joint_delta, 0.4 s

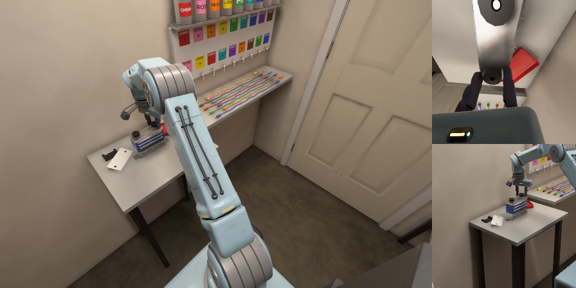R joints 15 45 5 70 -26 77 38, 670 -135 123, 0 0 -100, 94 35 0, 38. Torso joints 463. Base. Camera -1 128 635, 52 -50 -69, -70 -72 0

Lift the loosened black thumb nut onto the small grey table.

R456503388493584505947500 B500500500
